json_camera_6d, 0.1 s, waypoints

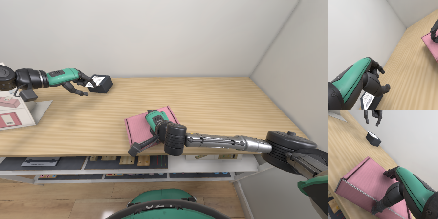R -52 83 480, -12 47 87, -41 -83 39, 96, tips 15 -13 123, 21 105 124, 4 107 126, -13 107 122, -28 101 104. L -335 -91 493, 22 34 91, -64 76 -13, 22, tips 15 -21 124, 15 -72 126, 6 -43 74, -10 -40 66, -22 -39 60. Base. Head -4 43. Camera 486, 1 -67 -74
{"right": {"position": [-0.052, 0.083, 0.480], "rotation": [-0.906, 0.311, -0.287, -0.407, -0.826, 0.390], "gripper": 0.096, "thumb": [0.015, -0.013, 0.123], "index": [0.021, 0.105, 0.124], "middle": [0.004, 0.107, 0.126], "ring": [-0.013, 0.107, 0.122], "little": [-0.028, 0.101, 0.104]}, "left": {"position": [-0.335, -0.091, 0.493], "rotation": [0.734, 0.556, -0.389, -0.641, 0.757, -0.127], "gripper": 0.022, "thumb": [0.015, -0.021, 0.124], "index": [0.015, -0.072, 0.126], "middle": [0.006, -0.043, 0.074], "ring": [-0.010, -0.040, 0.066], "little": [-0.022, -0.039, 0.060]}, "base": [0.000, 0.000, 0.000], "head": [-0.076, 0.753]}

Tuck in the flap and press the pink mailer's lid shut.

{"right": {"position": [-0.052, 0.083, 0.481], "rotation": [-0.906, 0.311, -0.287, -0.407, -0.825, 0.391], "gripper": 0.096, "thumb": [0.015, -0.013, 0.123], "index": [0.021, 0.106, 0.124], "middle": [0.004, 0.106, 0.125], "ring": [-0.013, 0.106, 0.122], "little": [-0.028, 0.104, 0.102]}, "left": {"position": [-0.334, -0.091, 0.493], "rotation": [0.729, 0.567, -0.385, -0.651, 0.748, -0.129], "gripper": 0.022, "thumb": [0.015, -0.021, 0.125], "index": [0.015, -0.072, 0.126], "middle": [0.006, -0.044, 0.073], "ring": [-0.010, -0.040, 0.066], "little": [-0.021, -0.039, 0.059]}, "base": [0.000, 0.000, 0.000], "head": [-0.059, 0.751]}
